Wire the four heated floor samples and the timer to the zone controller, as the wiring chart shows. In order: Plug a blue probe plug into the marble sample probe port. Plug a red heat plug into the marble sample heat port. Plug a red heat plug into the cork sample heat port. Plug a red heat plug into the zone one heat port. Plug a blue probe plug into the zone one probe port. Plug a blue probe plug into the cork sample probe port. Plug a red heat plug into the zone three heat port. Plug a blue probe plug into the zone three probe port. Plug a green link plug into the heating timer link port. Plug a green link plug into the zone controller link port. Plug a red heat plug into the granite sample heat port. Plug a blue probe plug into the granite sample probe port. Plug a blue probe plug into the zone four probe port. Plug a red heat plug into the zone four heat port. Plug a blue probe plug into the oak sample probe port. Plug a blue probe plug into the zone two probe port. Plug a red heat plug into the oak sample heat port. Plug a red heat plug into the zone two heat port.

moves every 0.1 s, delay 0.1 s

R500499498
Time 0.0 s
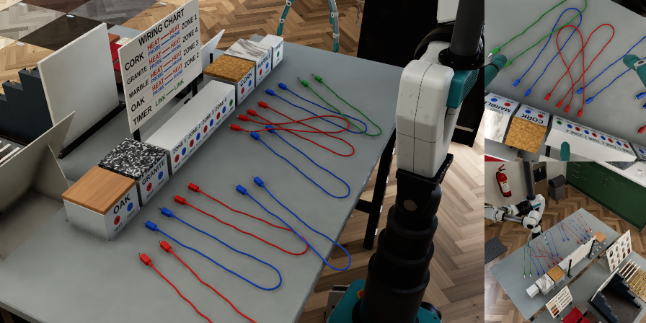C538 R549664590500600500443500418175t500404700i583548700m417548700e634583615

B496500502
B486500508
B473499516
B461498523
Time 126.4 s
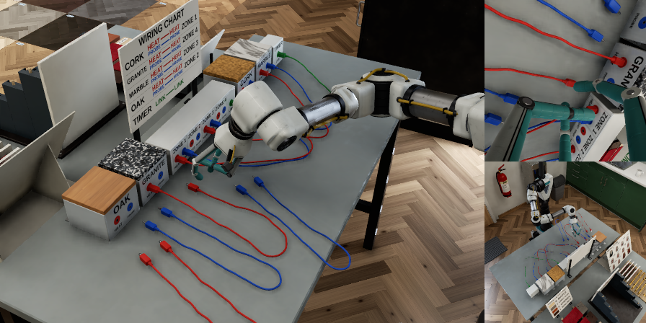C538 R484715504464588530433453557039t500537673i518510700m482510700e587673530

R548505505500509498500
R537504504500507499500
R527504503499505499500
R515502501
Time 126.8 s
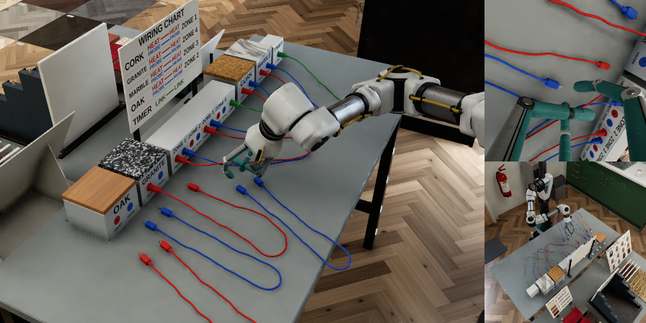C538 R500717506468589533438454564039t500537673i518510700m482510700e596674534

hold
R502499498
hold
hold
R500505499
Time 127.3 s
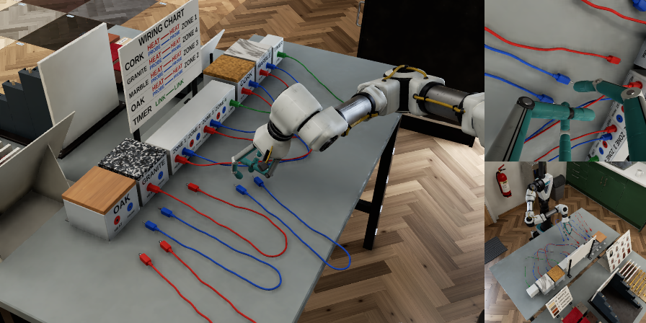C538 R503717506469589533439455565039t500537673i518510700m482510700e597674534

R500513499
R501523498
R501527498
R501527498501501500500
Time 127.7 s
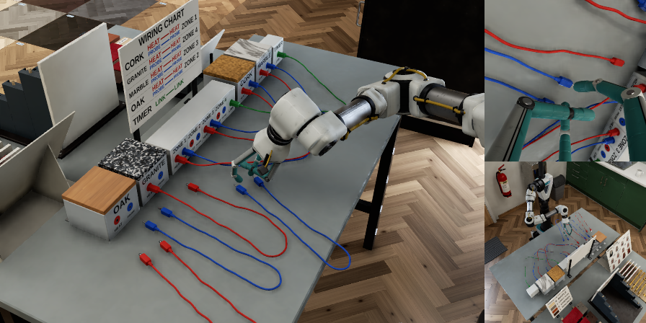C538 R503723506469589533439455565039t500537673i518510700m482510700e598677533

R500522499
R501518499
R501514499
R501509499
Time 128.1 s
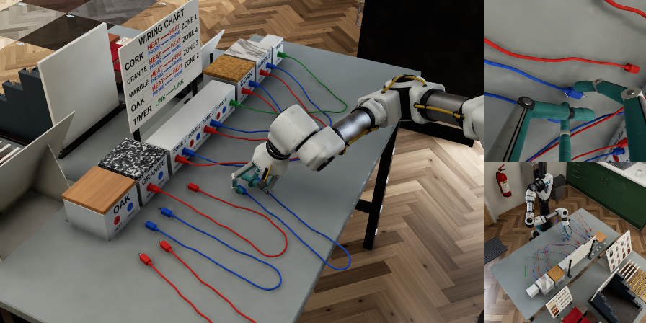C538 R503731506470589534439454565039t500537673i518510700m482510700e599680532

hold
hold
hold
Ri490494500m510495500
Rm511494500
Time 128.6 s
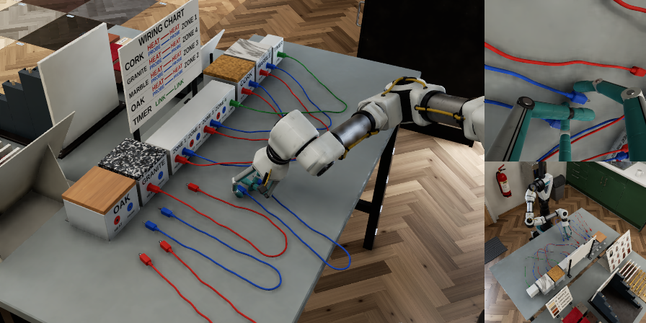C538 R503733506469589534439454565039t500537673i517510700m483510700e600681532

Ri490494500m510494500
Ri494497500m506496500
Ri492496499m507495499
Ri490494498m510494497
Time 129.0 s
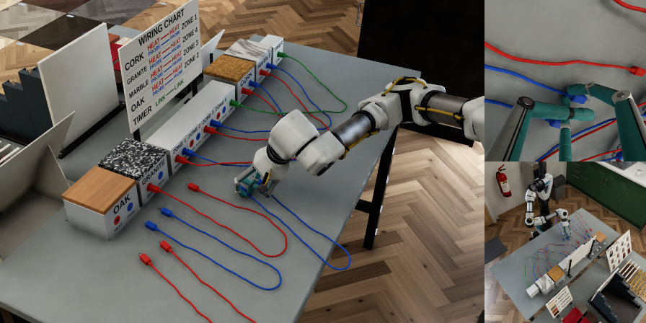C538 R503732506469589534440454565025t500537673i508505701m492505701e600681532

Ri488494497m512493496
Ri487494495m514493494
Ri486494494m514495494
Ri487496494m514497494
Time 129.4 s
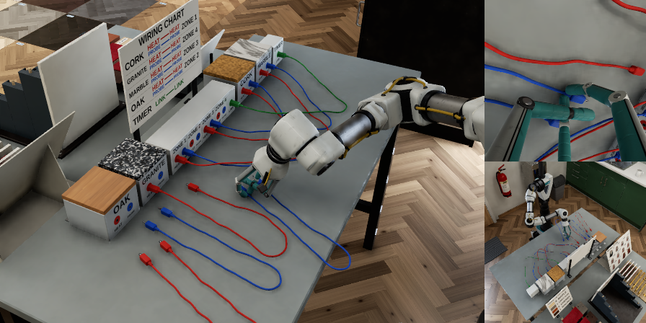C538 R503732506469589534440454565022t500537673i507502701m492502701e600681532

R501501498i487498494m514499494
Ri487500494m515500494
Ri486501494m516501494
R501499498
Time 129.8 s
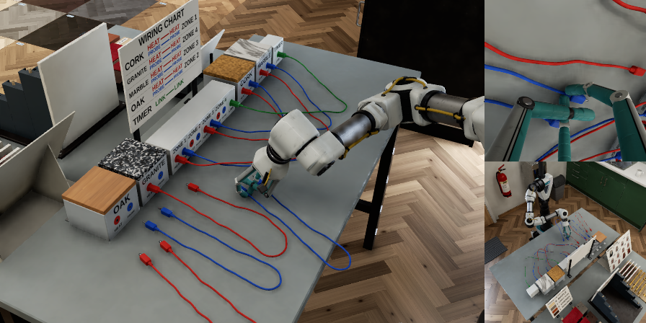C538 R503732506469589534440454565022t500537673i507503699m493503700e600681532

R500492499e501493503
R499482499500499500500
R495470499500498500500
R488464499500496500500
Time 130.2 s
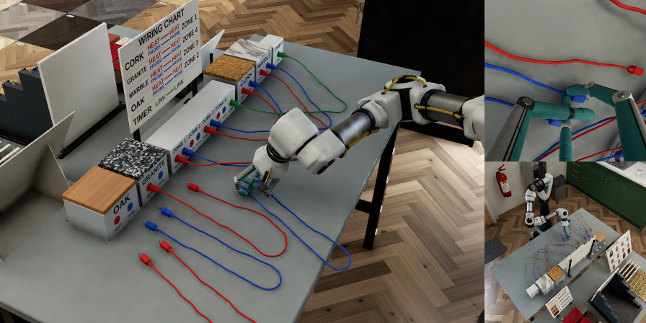C538 R503729506469589534439454565023t500537673i508505699m494505699e599678533

R473467499500492500500
R459476500500488500500
R449486501500486500500
R444493501500485500500e472492489
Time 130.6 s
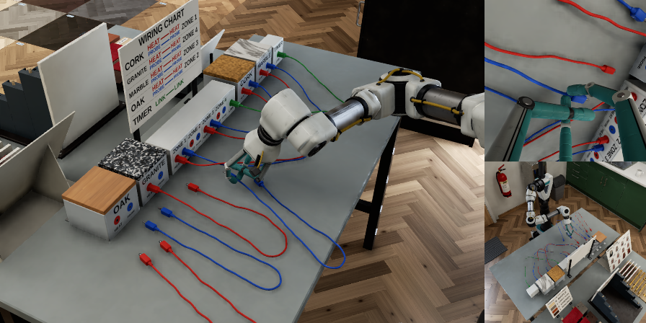C538 R492720506466589530433455558023t500537673i508505699m494505699e591674531

R444498501500486501500e472493488
R446502501500486501500
R454508501500488501500
R463513502500491501500
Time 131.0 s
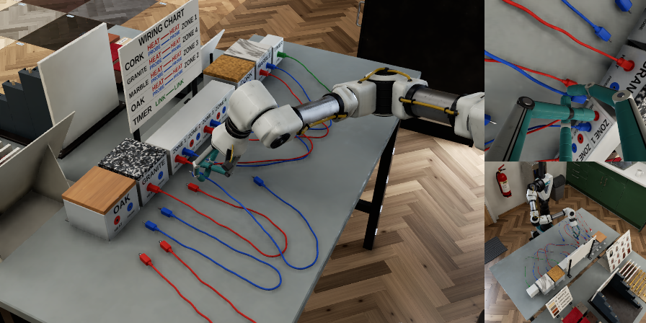C538 R472720507462589524423455546023t500537673i508505699m494505699e580672526

R473512503500494501500
R481508504
R489504503
hold
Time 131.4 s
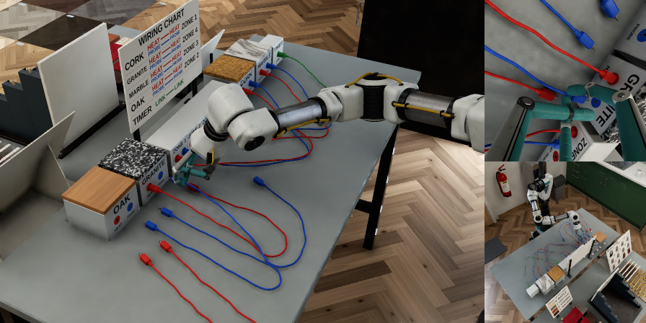C538 R462724508460589521420455541023t500537673i508505699m494505699e576673523

hold
hold
R500499500501499502500
R498500501502499504500
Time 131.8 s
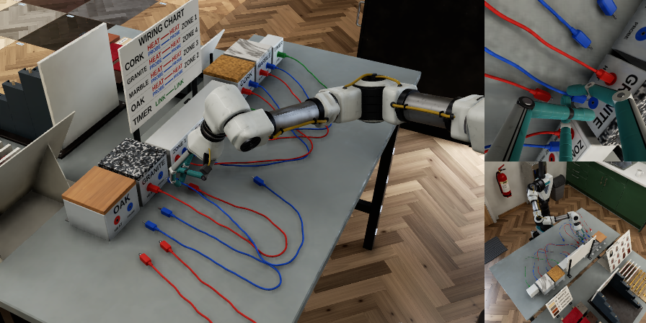C538 R462724508460589521421455541023t500537673i508505699m494505699e577673523

R496500503503499504500
R493499504502499504500
R490498505
R489497504
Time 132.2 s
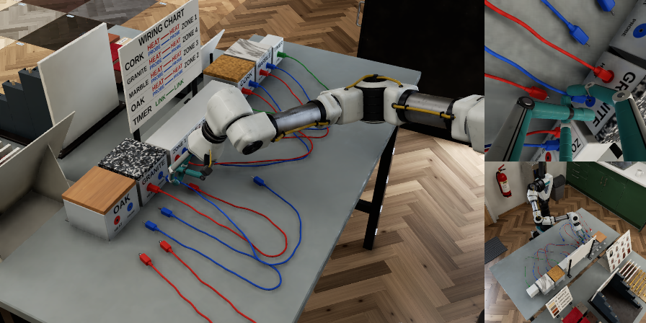C538 R460724510456587522422451539023t500537673i508505699m494505699e577674523

R488496505
R487495506
R486496507
R487495507i496505503m501506503
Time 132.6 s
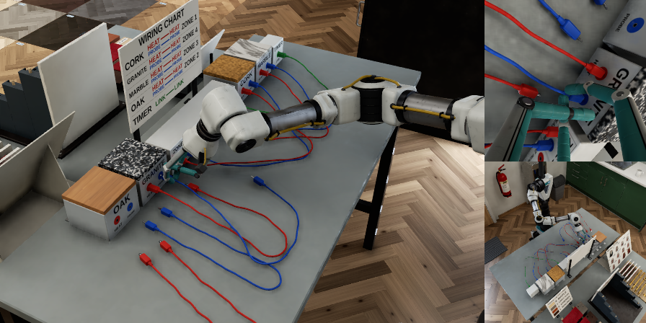C538 R456724512455587522422450538022t500537673i508499698m494498698e575674521

R489496506i491510503m502513504
Ri490512503m502516504
Ri494514503m500518504
Ri497516503m499518504
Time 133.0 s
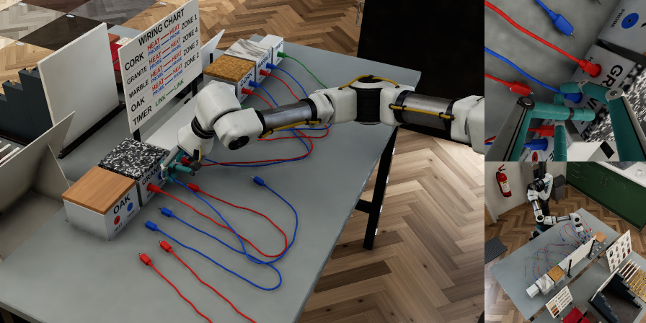C538 R454723512456587522422451538024t500537673i506495700m491495699e573673521

Ri500518502m498519503
R495499504
R498499502e501497502
R502500499
R505500498
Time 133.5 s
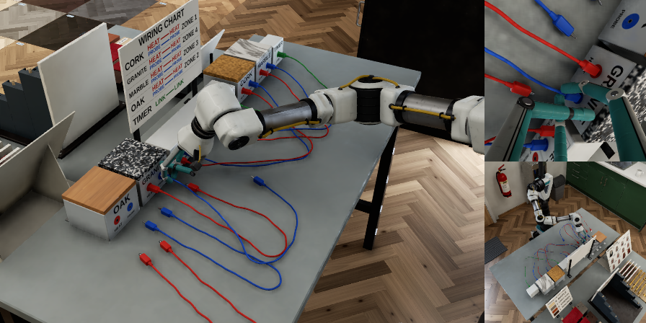C538 R454724512456587522422451539023t500537673i506497699m491497699e574673521

R506500497
R504499498i499503499m505503499
Ri498500498m509501498
Ri496498497m512499496
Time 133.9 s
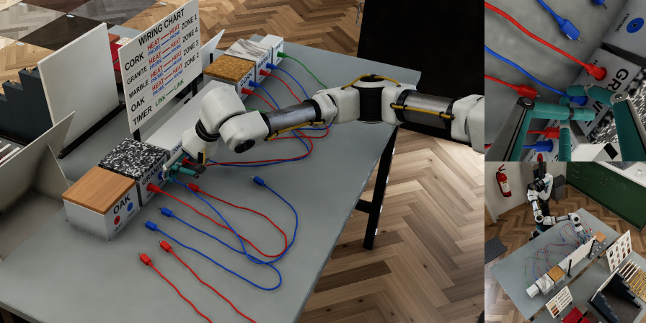C538 R456724511455587522422450538025t500537673i507505701m491505701e575673522

Ri494497497m513498496
Ri491497497m514498495
Ri503503499m498506498
Ri507506498m494508498
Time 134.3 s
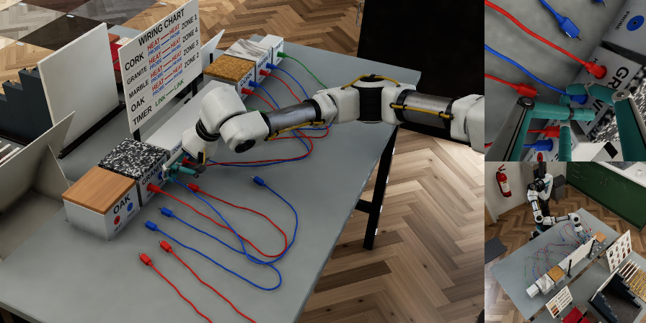C538 R456724512455586522423450538023t500537673i509504699m493504699e576673522

hold
Ri509506500m491508500
Ri504501502m486510503
Ri501499502m483509504
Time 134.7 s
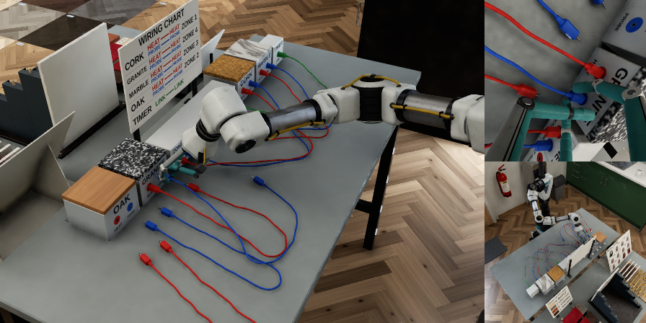C538 R456724511455586522423450538040t500537673i518511698m484513698e576673522

Ri499498501m494500503
Ri499500500m504495500
Rm508494499
hold
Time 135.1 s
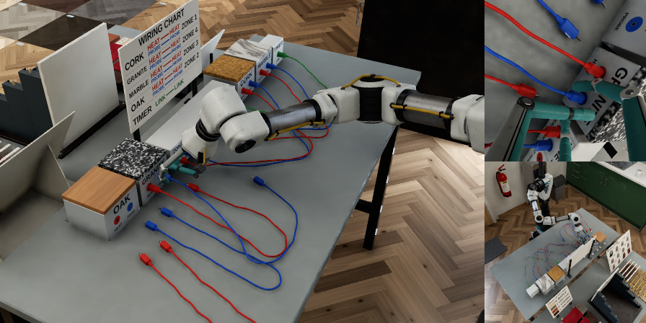C538 R456724511455586522423450538040t500537673i517509699m480511700e576673522

Rm503498499
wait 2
R506491497
R512484496500501499500
R526479497500504499500
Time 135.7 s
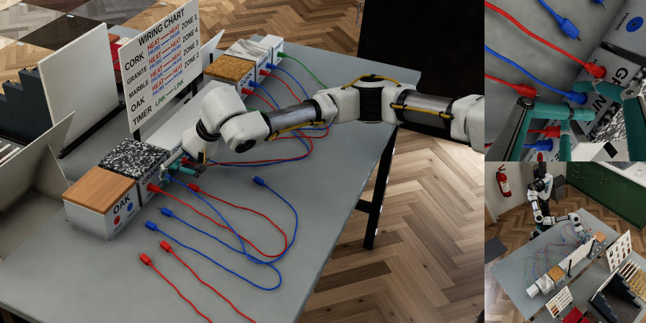C538 R457723511455586522423450538038t500537673i517510699m483510699e576673523

R540479498500507499500
R552482500500509499500
R558484502499510499500e534497521
R561489503499511498500e537495521
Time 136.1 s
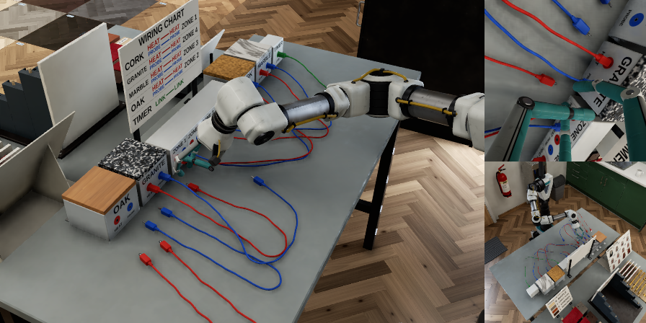C538 R469717511457587525425450544038t500537673i517510699m483510699e583672527

R563493503499511498500
R563498503499512497500
R562501503499512498500
R559505503499511498500
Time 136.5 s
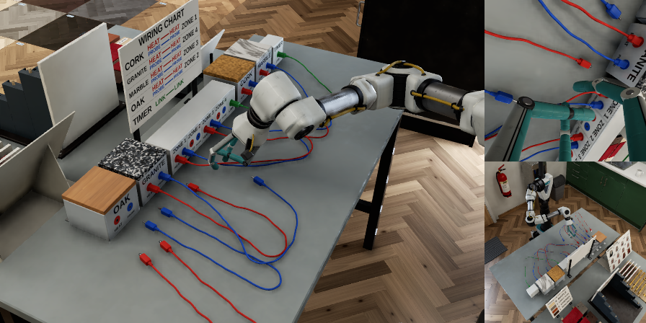C538 R490714513462588529431452554038t500537673i517510699m483510699e596671534

R553506503499510498500
R542505502499508498500
R530504501499506498500e522495507
R517502500
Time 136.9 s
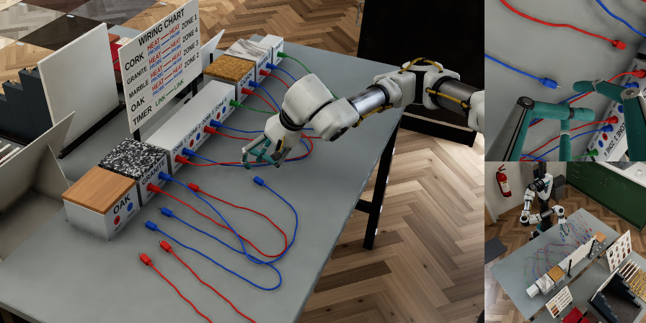C538 R511717515467589533438454563038t500537673i517510699m483510699e610671539

R508500499
hold
hold
hold
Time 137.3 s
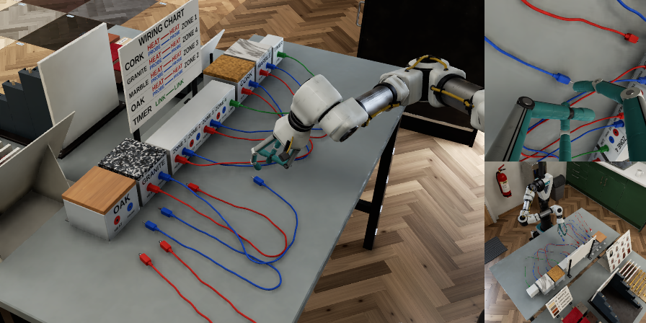C538 R514717515469589533439455564038t500537673i517510699m483510699e612670539

R500506499
R500513499
R501523499
R501527499
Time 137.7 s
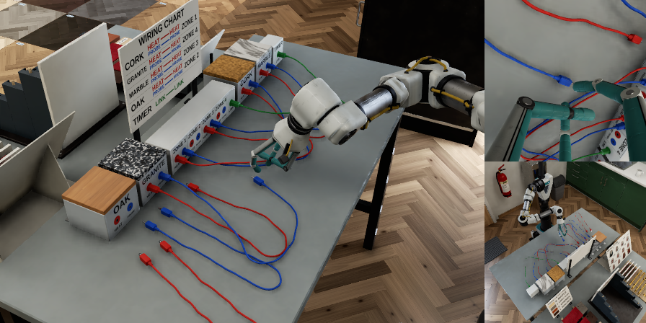C538 R514721515469589533438455565038t500537673i517510699m483510699e612672539

R501526499
R501522498500501500500
R500518498
R500515498
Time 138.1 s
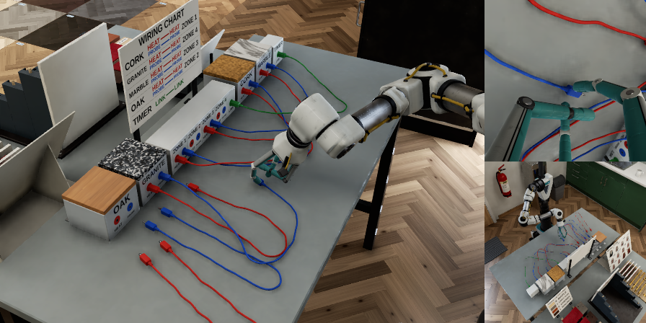C538 R514730515469589533439455565038t500537673i517510699m483510699e613675538

hold
R501504499
hold
hold
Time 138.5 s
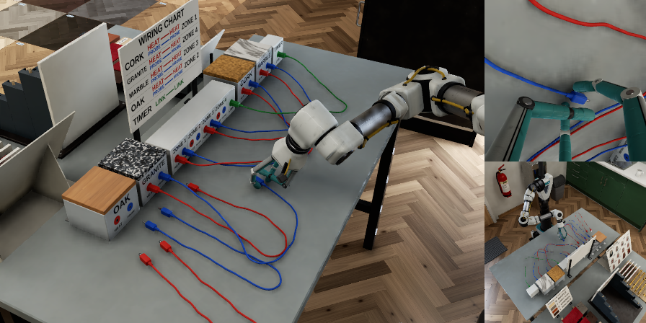C538 R514733515469589533439455565038t500537673i517510699m483510699e614676538

hold
Ri490494501m510495501
hold
Ri490494500m510494500
Ri488493498
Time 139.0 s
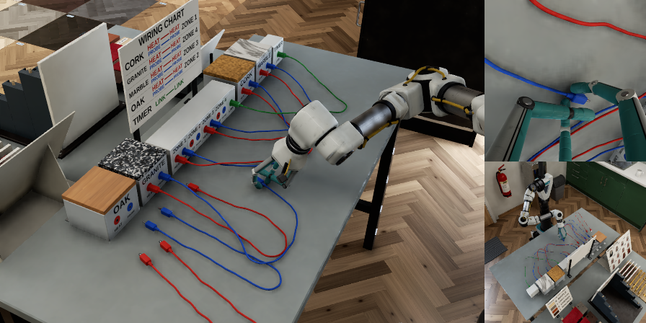C538 R514733515469589533439455565027t500537673i510506701m491506700e614676538

Ri486491496m506496499
Ri485490495m508495498
Ri485489493m511495497
Ri487491493m514495495
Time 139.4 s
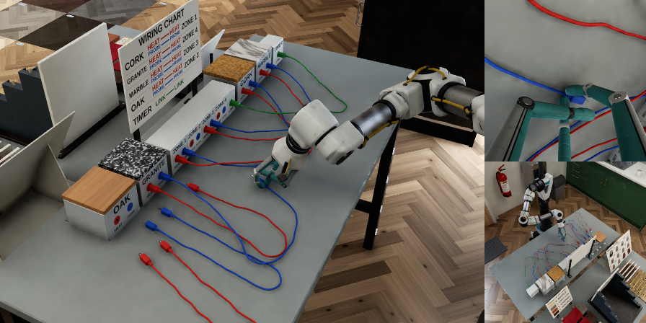C538 R514732515469589533439454565023t500537673i506503701m491503701e614676538

Ri488494494m516497493
Ri489497494m518498493
Ri489500495m519500493
Ri488502495m521501493
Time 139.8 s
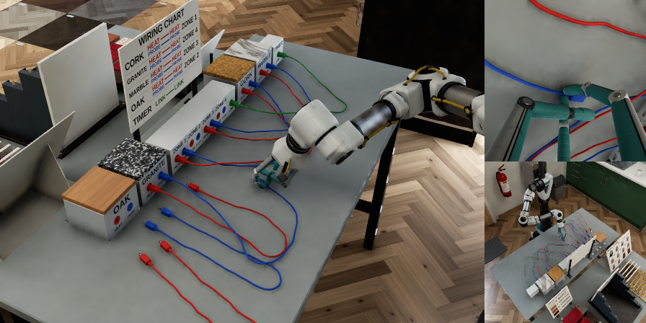C538 R514732515469589533439454565022t500537673i507501699m493502700e614676538

Ri487503496m521501493
R500498498
R500490499
R500480500
